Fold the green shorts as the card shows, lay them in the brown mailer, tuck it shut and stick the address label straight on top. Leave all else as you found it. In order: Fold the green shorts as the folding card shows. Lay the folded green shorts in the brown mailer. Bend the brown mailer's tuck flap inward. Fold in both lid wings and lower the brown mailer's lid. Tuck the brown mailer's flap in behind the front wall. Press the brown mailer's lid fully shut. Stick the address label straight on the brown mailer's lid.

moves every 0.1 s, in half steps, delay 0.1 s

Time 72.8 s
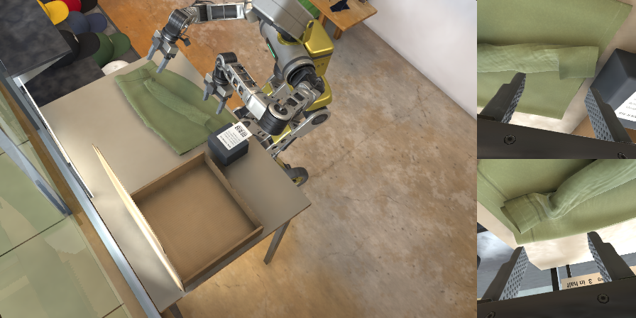C561 R431822529453581467558500419080e474820605 L491825483478596481567501426080e544769434

R481508476516500478508e487444459 L463508489515486488509
R482508479514500477500e491450459 L467510491513488488500
R482508479514500479509e494452456 L469512491513488488508
R481508481513500481500 L471512492513488488500
R483508481512500483509 L473512493512490489509
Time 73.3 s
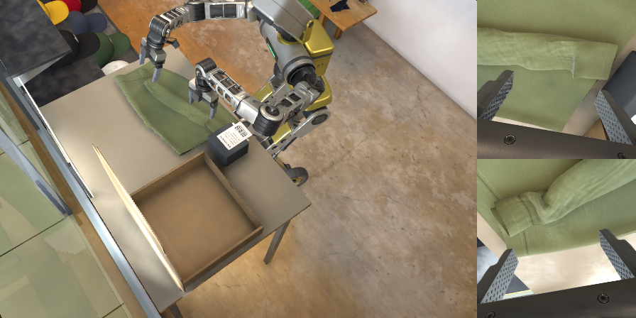C561 R426824522471593479558500419097e471806593 L481827481492599492576501435096e539773435

R484510484512500485500 L475512493510492491500
R486510486511500487504 L475512491509492493504
R487510489508500490500 L477514492506494496500
R488512492505500493500 L482516491505496498500
R488520492503500497500 L482520491503498497500
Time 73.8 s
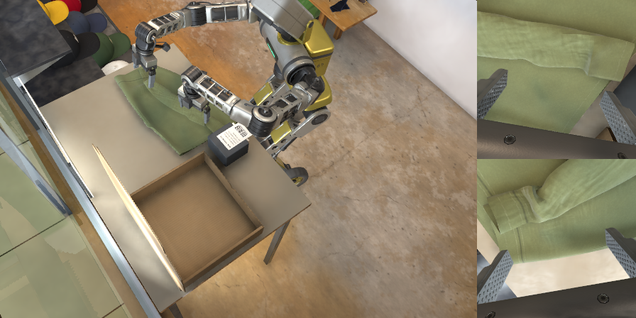C561 R422827519483598488558500419110e472799579 L475831479500600500581500441109e534778437

R486528491 L482526491
R486536491500500500500 L484530492
R488542492 L486534493e492510504
R490548492499500502500 L486536493499500502500
R490548492 L487536493
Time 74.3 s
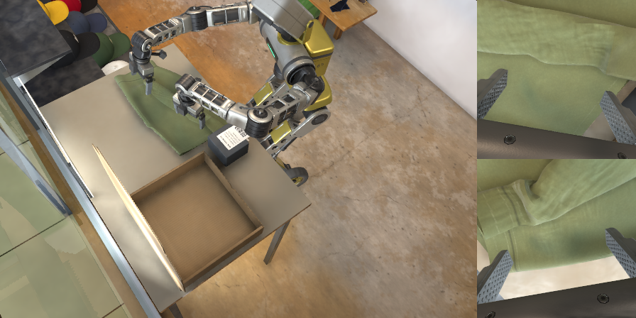C561 R419836516484598489558500419110e473801575 L470839476501600501581500441109e532781438

R491542495497500501500 L491534495
R495536496497500501500 L493528495497502501500
R498526499 L496520499
R498518499 L498514499
hold
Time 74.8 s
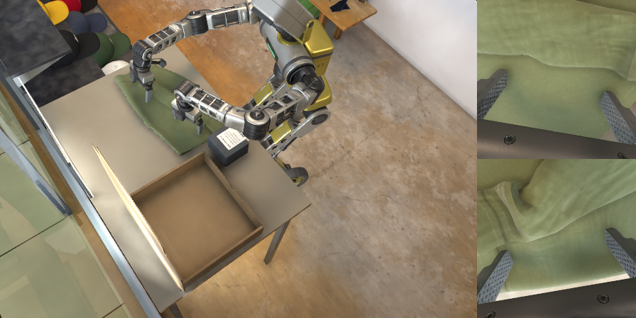C561 R417846515483598488558500419110e473806575 L468846475500600500580500441109e530785439

R500504500 L498502499
hold
hold
hold
R505498504 L505500504
R508498507 L510500508
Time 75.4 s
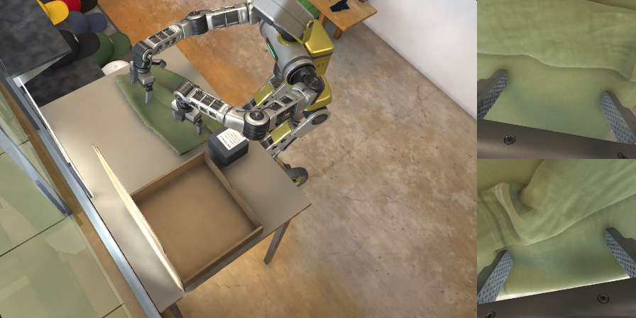C561 R417847515483598488558500419110e473807575 L468847475500600500580500441109e530786439

R515500512 L515498512
R521500514 L520498516
R523500519 L525498519
R527498520 L527498520
R527498520 L527498520
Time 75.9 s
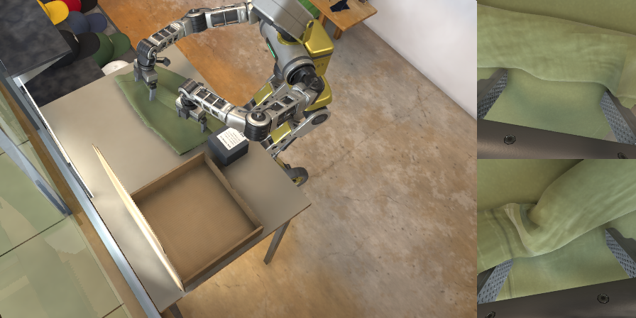C561 R421846518483598488558500419110e472810582 L473847479500600500580500441109e531785437

R527498520e500518530 L527500520e508490496
R527500520 L527500520e508490496
R525500519 L527500520503498499500e505494498
R523500519 L525500519
R524498517 L524500517500500500500
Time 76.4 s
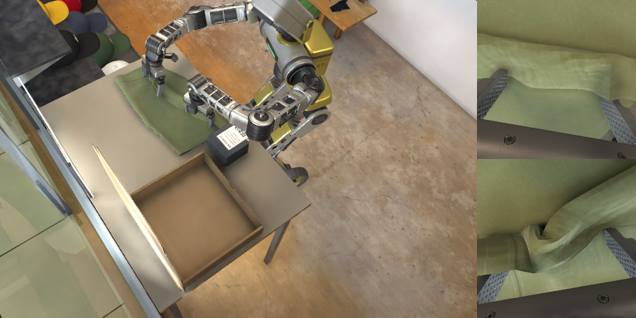C561 R429846524483598488558500419110e472814591 L480847484500600500581500441109e533783436

R518500515 L518500515
R512500508 L511498510
hold
L502500501
hold
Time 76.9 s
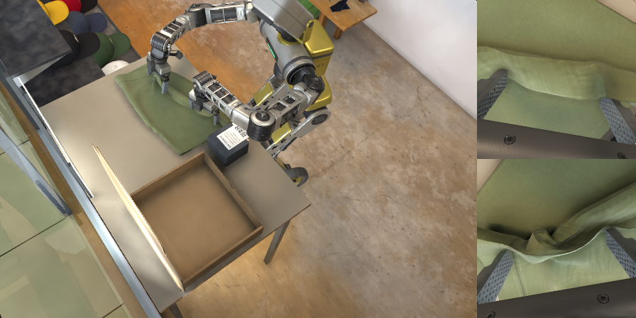C561 R433846527483598488558500419110e472815595 L484846488500600500581500441109e534782436

hold
hold
hold
hold
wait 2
R505500504 L505500504
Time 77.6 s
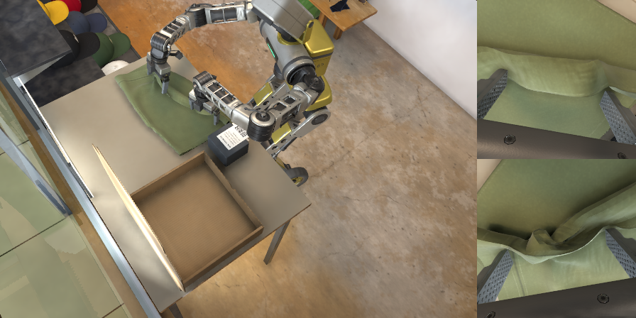C561 R433846527483598488558500419110e472815595 L484846488500600500581500441109e534782436

R510500508 L510500508500502500500
R516500514503500499500e500494519 L517500512
R523500519503500497500e498488523 L522500516500504500500
R528500523504500495500e500490525 L527500520500506500500
R531500526504500495500e500488530 L530500523500506500500
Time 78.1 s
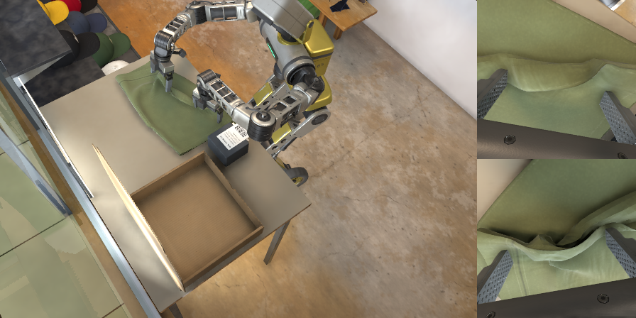C561 R437846530484598489558500419110e472814599 L488847491500600500579500439109e534782436

R533500526504500495500e501488532 L532500524501508498500
R533500526504500495500e502488530 L532500524501508498500
R534500525505500493500e501486526 L530500523500506500500
R532500524505500493500e503484529 L529500521498506499500
R528500523504500495500 L528500518498506499500
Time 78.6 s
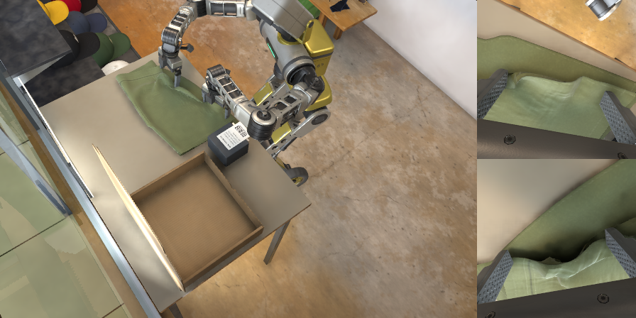C561 R446846537489599493558500419110e473811607 L497846497500600500575500434109e534781436

R526500522504500495500 L526500517501506498500
R527500520 L522498516501506498500
R526500517501500496500 L518498515500504500500
R524496517e503486520 L517494512500502500500
R520488516e502476518 L516488510
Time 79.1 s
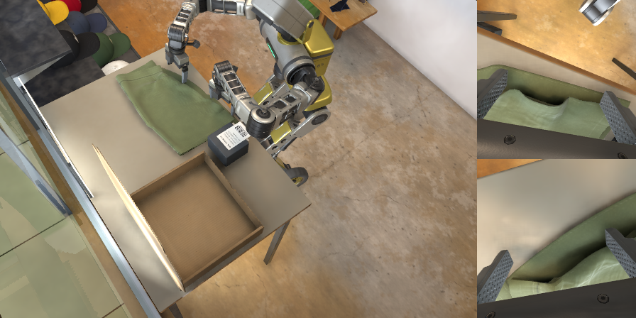C561 R453846542493600495558500419110e474810612 L503846501500600500572500431109e534780437

R519476513e502476513 L514476509
R517468512e501478509 L513468511
R514464509e501472509 L510466508
R510468508e501468509 L507468505
R509476505e501476509 L503476503
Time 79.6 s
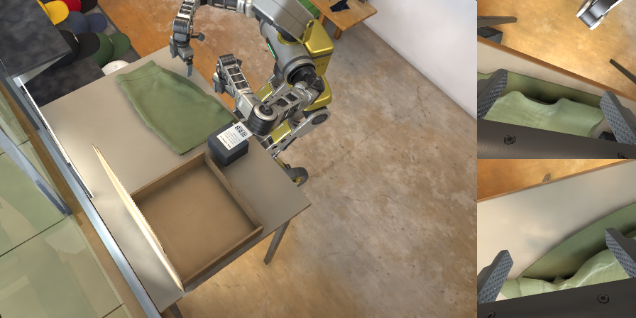C561 R458838546493600495558500419110e474804617 L506839504500600500572500430109e534776438

R505484504 L501484503
hold
hold
R500500500
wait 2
R500500500500504500500 L499498497500504500500
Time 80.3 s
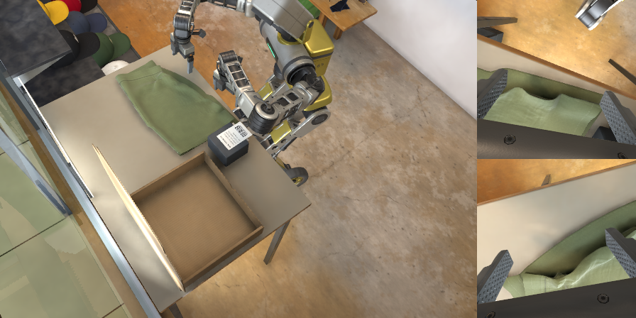C561 R459835546493600495558500419110e475800618 L506836504500600500572500431109e535774438

R500498500500508500500 L495496496500510500500
R501496498497514501500 L490496492499516502500
R499496497496520501496 L487494489497520501496
R498494499494526500500 L485492488497526501500
R498494499494530500496 L481490487497532501500
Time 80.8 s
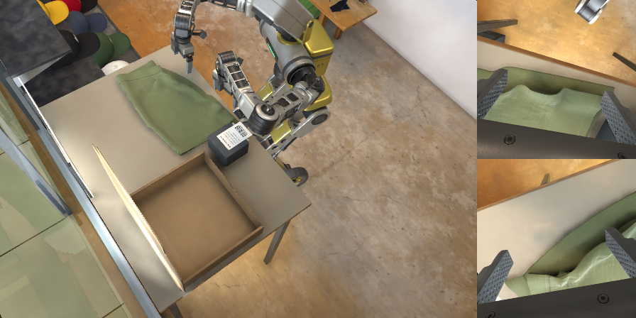C561 R459835546492600494550499413108e475800618 L505835502500600499564499423106e535775438

R501494498494532500500 L478490484497534501500
R499494496494532500500 L478490484497534501496
R499492496494532500500 L480490484497536501500e503498499
R499492497496534501495 L478490484497536503500
R499494497496534501500 L478490484497534503500
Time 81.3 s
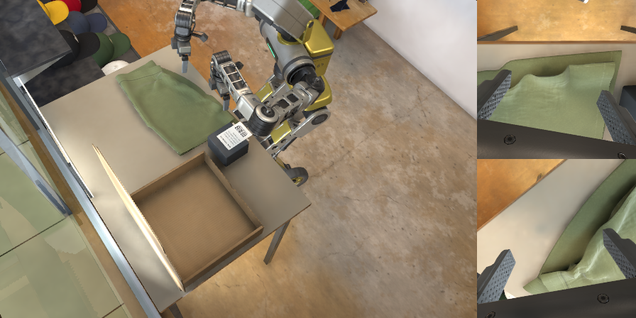C561 R458833545490599491522493403104e475800619 L499832498499600497536498407101e535776437

R498494495494532500500 L480490484497534501496
R498494495494532500500 L479490486497536501500
R499494496494534500496 L477492486497536503500
R499494496494534500500 L478492484497536503500
R499494496494532500500 L480492484497534501495
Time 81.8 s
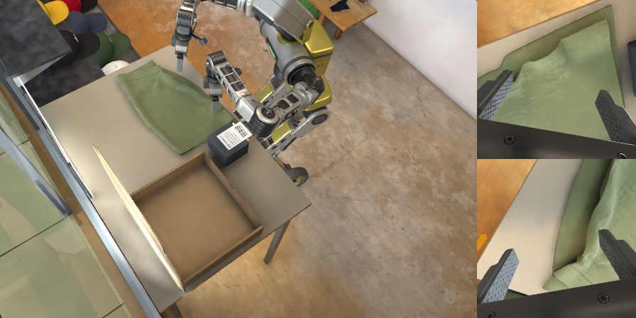C561 R458831544487599490490488401095e475799618 L493830494495600496504496400097e535777437

R499494496494532500500 L479492486496534501500
R499494496492534499496 L479494486496534501500
R499494496492534499500 L479494486497536501500e499498502
R499496496494534500500 L480494484497536501497
R499496496494534500500 L480494484496534501500
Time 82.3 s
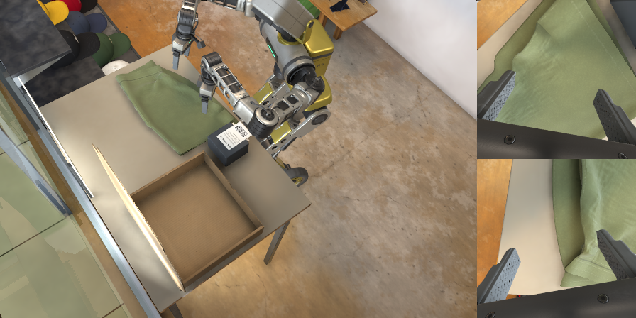C561 R458830543483598488460482410091e475799618 L488828490493600495471493405092e535778436

R499496496492532499497 L480496484496534501500
R500496494490532499500 L479496488496534501500
R498496493491534497500 L479494488496534501500
R498494493492534497500 L479494488495534502500
R498494493492534497500 L477496488496534501497
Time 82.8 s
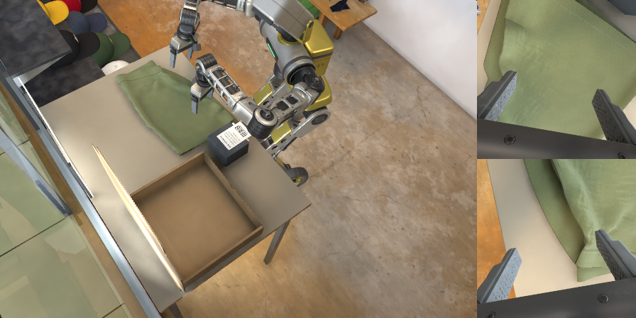C561 R458829542480597486434476429088e474799617 L482826487491599493442489419089e535779437

R500494494490534499500 L478496490496534501500
R498496493490534499497 L478496490496534501496
R501496492491532497500 L478494490496534501500e495494507
R500496489491532497500 L475496491494534500500
R499496491490534499500 L477496494494534500500
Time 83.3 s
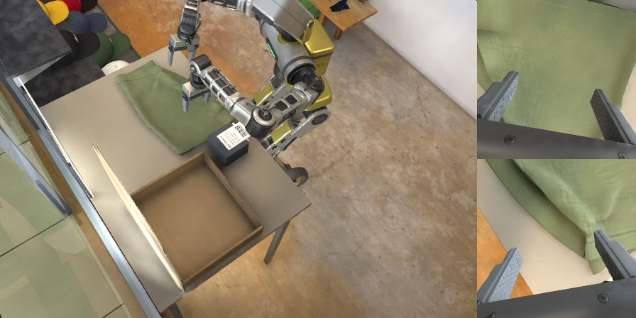C561 R457827540478596484414473456085e474799616 L476825484488599493419486442085e533780437

R499496491488534498500 L477496494494534500500
R501496492489532496500 L475496491494534500497
R501496490489532496497 L475496491494536500500
R500496489489534496500e499492496 L475498493492536499500
R500496489489534496500e499496497 L474498495492536499500
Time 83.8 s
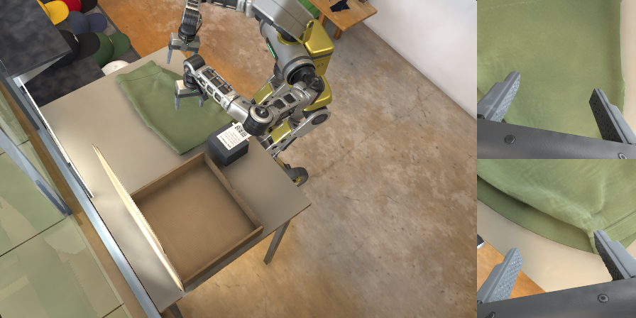C561 R457826537475595482405473488082e474799615 L469824482486599491405484473082e531780440

R500496489489532496500e498500493 L474496495492536499500
R500498487489532496500 L475498493492536499500
R500500487489532496500 L475500493492536499497
R500500487489532496497 L472500494492536499500
R503500486486532497497 L472500496492536499500
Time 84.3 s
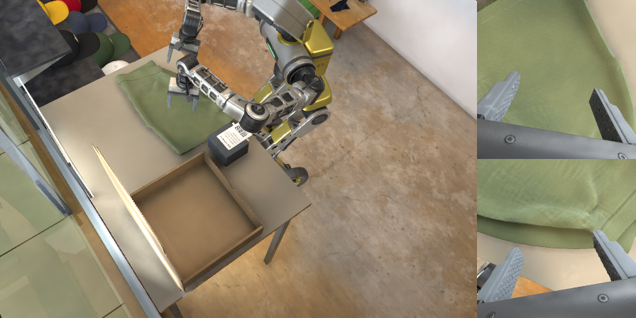C561 R457825534472594480405477521082e473799613 L462823480484598488401485507079e528780443

R503500486486532497500 L469502498490536499500
R502502482487530495500 L464504500490536499500
R503504480487530495500 L461506501491536497500e482498528
R504506478489530496500 L459508502490536499500
R506506477489528496500 L456508506490536499500
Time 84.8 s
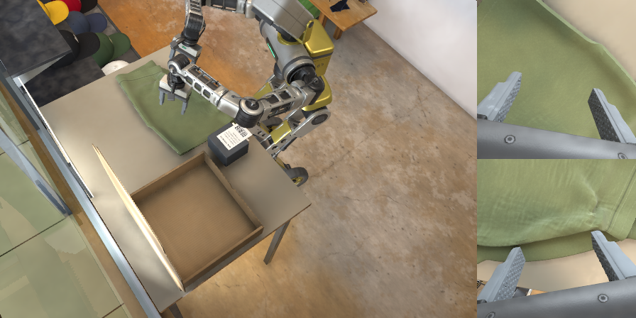C561 R458826529469592477415484550079e472800610 L453824480482597486409489541079e523781449

R506508477489526496500 L455512507492534499500
R507510475489524496500 L454514509492532499500
R507512475491522497500 L456514510492530499500
R506512477491520497500 L458516511492528499500
R505512479491518497500 L462516512492524499500
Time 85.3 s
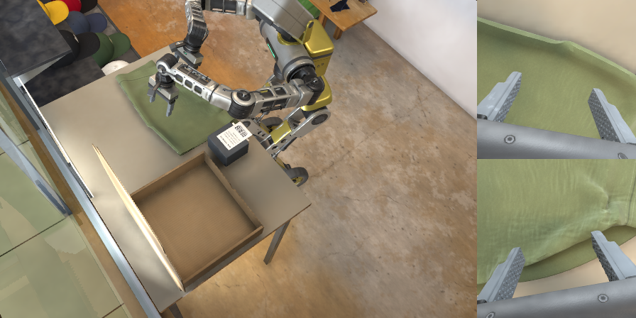C561 R459828523467591475430493571079e471802604 L441827482479596484427495568079e517783459

R505512479492516497500 L466516511494522500500
R507512481494514498500 L471516511496518501500
R506512483496510501500 L475518510496514501500
R505514487496508501500 L480518510496510501500
R502516488 L485518507498506499500
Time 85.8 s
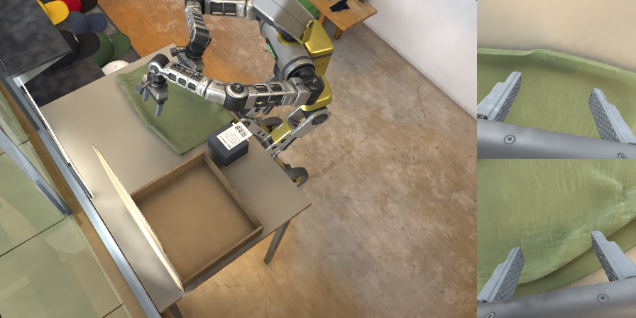C561 R461831517465590474440499580079e471804600 L432832485477596483441500581079e512787469

R504520489 L487520508
R504524489 L487522508
R503524491 L489524507499498502500
R503524492 L491524507
R502522494500498500500 L494522506502498501500
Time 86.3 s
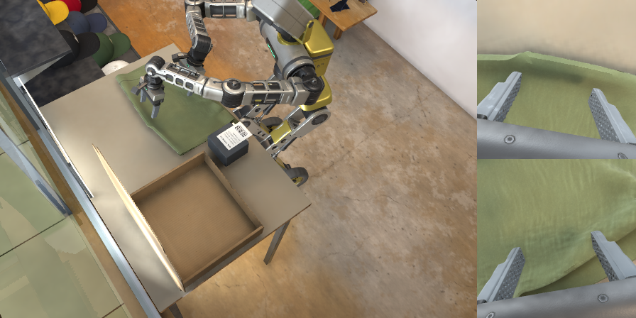C561 R462837514464590474442500581079e471807597 L429838487476596483443501582079e510790475

R501520496 L494518504
R501514498 L497514503
R501508498 L497508501
R501504498 L500504500
L500502500
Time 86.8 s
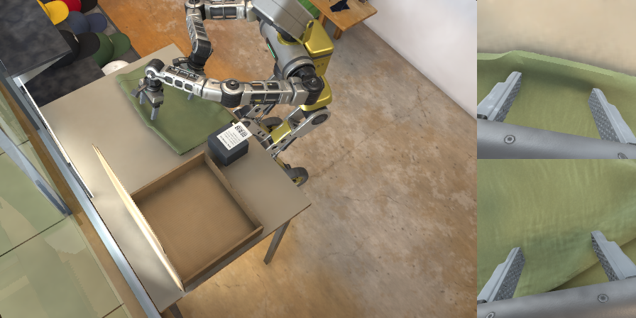C561 R462841513464590474441500581079e471810597 L427842488476596483442500582079e509793477

hold
hold
R500502500 L500502500
R500512500 L500510500
R500522500 L500522500
R500526500 L500526500
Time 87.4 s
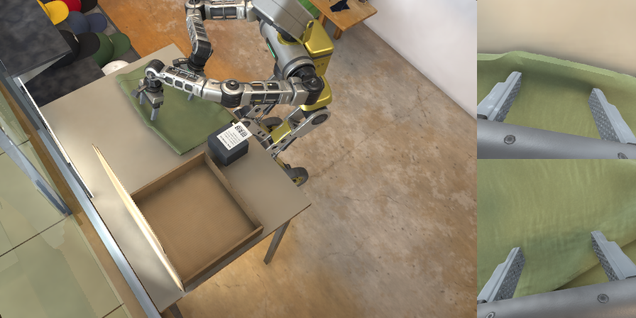C561 R462843513465590474441500581079e471810597 L427843488476596483442500582079e509794477

R500524500 L500524500
R499520502 L500520500
R499516502 L500518500
R500514500 L500516500
hold
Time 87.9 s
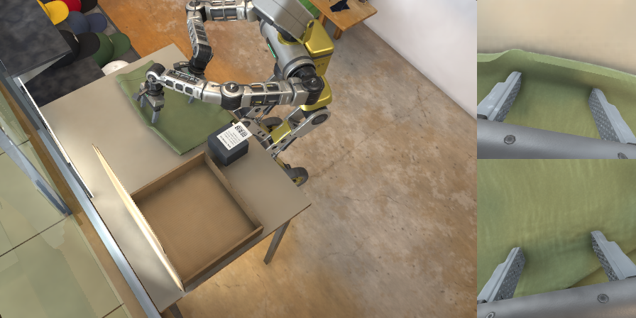C561 R462847513464589473441500581079e472813598 L427848488475595483442500582079e509796476

R499512502 L500514500
L500512500
R499510502 L500510500
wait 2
R500510500503500497495 L500510500501500498494
hold
R499508502
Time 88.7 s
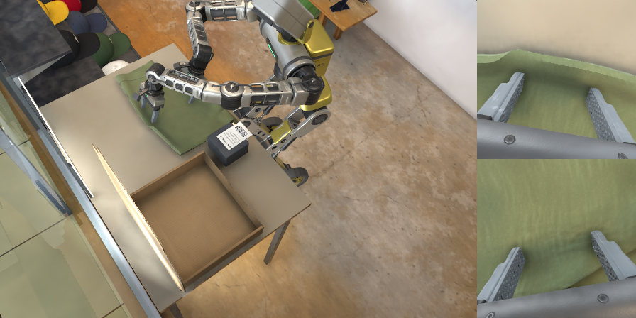C561 R462847513464590474441500581074e472813598 L427848488476595483442500582074e509796476

R499508502501500498500
R499510502501500498493 L500508500500500500494
L500510500
L500510500501500498497
hold
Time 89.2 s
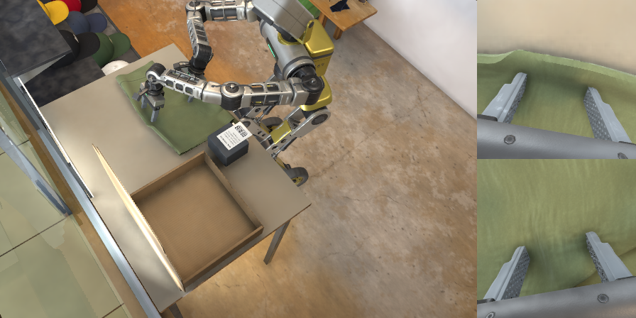C561 R462847513464590474441500581067e472813598 L427848488475595482442500582065e509796476

R500510500501500498494 L500510500501500498496
hold
R500510500501500498493 L500510500500500500493
hold
R498510499501500498494 L498512499501500498494
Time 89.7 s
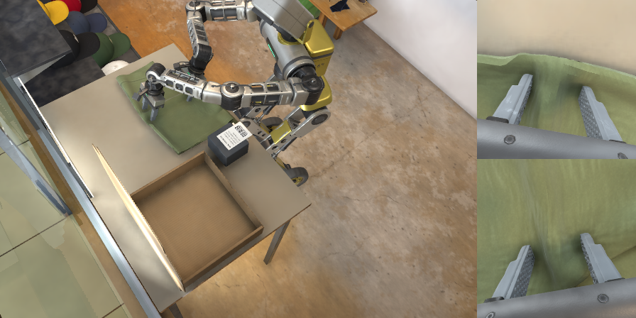C561 R462847513464589473441500581055e472813598 L427848488475595483442500581055e509796476

hold
R499510502503500499494 L500510500501500498493
hold
R500510500501500498497 L500512500
hold
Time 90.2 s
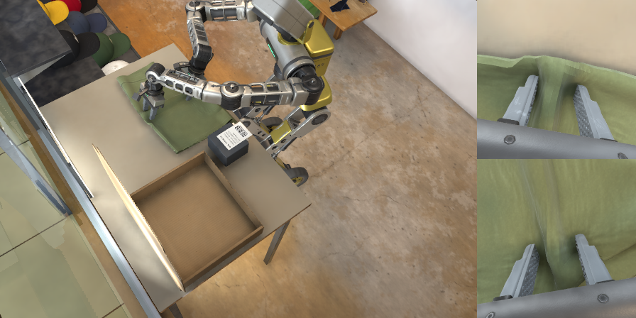C561 R462847513464589474441500581041e472813598 L427848488476596483442500581043e509796476

R499510502501500498496 L500510500501500498494
hold
R500510500503500499493 L500512500500500500493
hold
R498510499503500499494 L499510497501500498494
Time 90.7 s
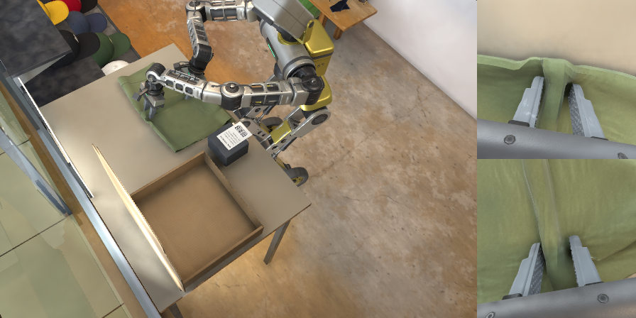C561 R462847513464589474441500581031e472813598 L427848488475595483442500581031e509796476

hold
R499510502501500498493 L500512500499500497493
hold
R499510502501500498493 L499512497500500500493
hold
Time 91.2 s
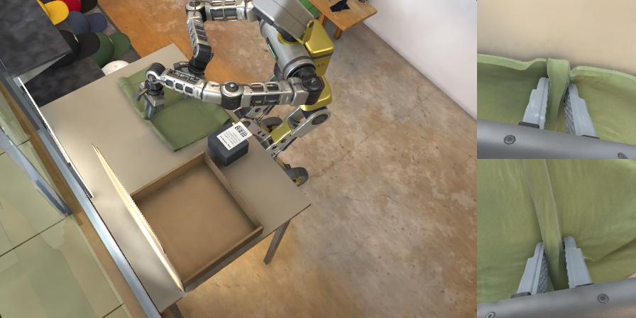C561 R462847513464589473441501581013e472813598 L427847488476595483442500581014e509796476

R499512502503500499494 L499512497501500498494
hold
L498512499499500497495
L498512499500500500495
L498512499500500500500
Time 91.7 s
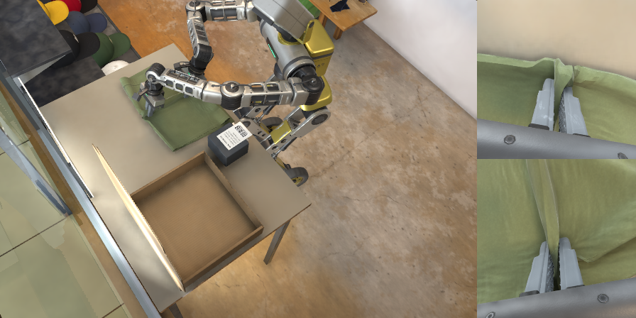C561 R462847513464589473441500581009e472813598 L428847488476596483442500581007e509796476

hold
hold
R499510502 L498510499
hold
hold
R499512502 L498512499
hold
hold
L498510499
hold
L498512499
hold
R499510502
hold
R499512502 L498510499
hold
hold
hold
L498512499
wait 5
L498510499
hold
hold
L498512499
R499510502
hold
hold
R499512502 L498510499
hold
hold
L498512499
hold
hold
hold
L498510499
hold
L498512499
hold
R499510502
hold
R499512502 L498510499
hold
hold
L498512499
hold
hold
hold
hold
L498510499
hold
hold
hold
R499508502 L498508499
R499498502e500488500 L498498499e499490502
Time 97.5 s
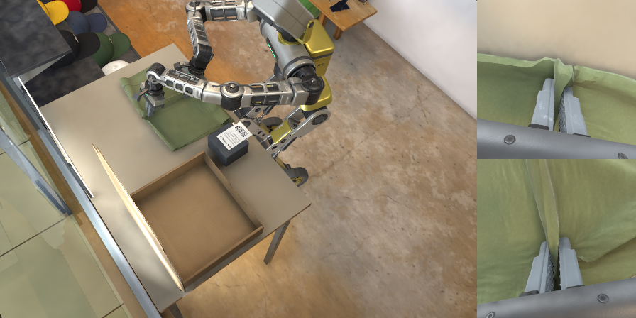C561 R462847513464589473441500581008e472813598 L428847488476595483442500581007e509796476

R499484502e500474500 L498484499e499476502
R499468502e500464500 L498466499e499466502
R499454502e501460498 L500452500e499460502
R500450500e501456498 L500452500e499456502
R500454500e500456500 L500456500e499456502
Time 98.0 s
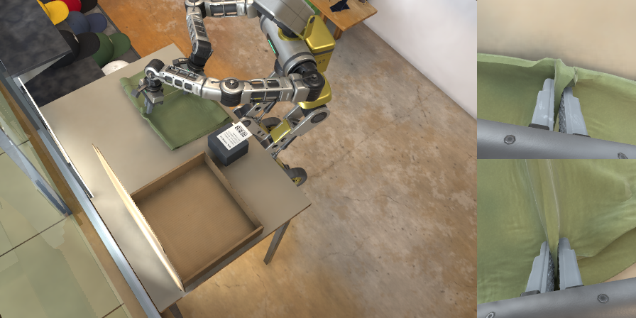C561 R462840513464590474441500581007e472806598 L427841488476596483442500581007e509790476

R500462500e500460500 L498462499e499460502
R500462500e500460500 L498462499e500460500
R502458501e500456500 L500458500e500458500
R502460501e500460500 L501460498e500460500
R500464500e500464500 L501464498e500464500
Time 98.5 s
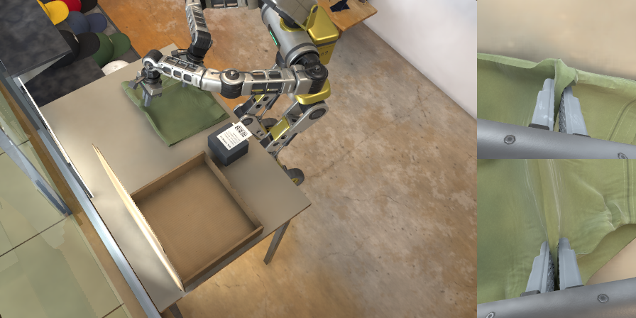C561 R462829513464590474441500581007e472794598 L427829488476596483442500581007e509778476

R500468500e500468500 L501468498e499468497
R502466501e500466500 L500466500e498466499
R502464501e502464501 L500464500e499464502
R500458500e500460500 L500458500e499460502
R500464500e500464500 L500464500e499464502
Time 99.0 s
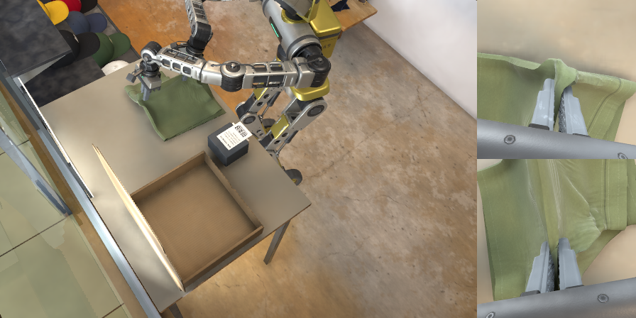C561 R462819513464590474441500581007e472784598 L427819488476596483442500581007e509768476

R502468501e500468500 L500468500e500468500
R502470501e500468500 L500470500e498468499
R500470500e502468501 L500470500e500468500
R500478500e501472503 L500478500e500472500
Re501484503 Le500484500
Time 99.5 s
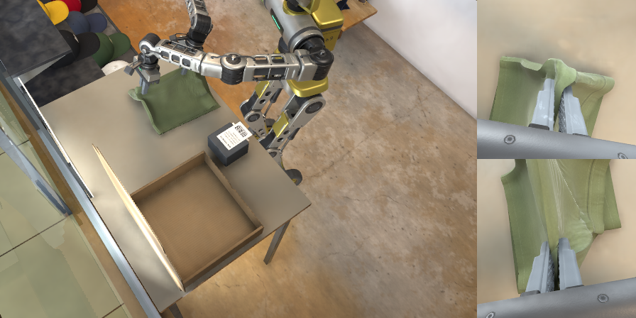C561 R462810513464590474441500581007e472775598 L427810488476596483442500581007e509759476

R499498502
hold
hold
hold
hold
hold
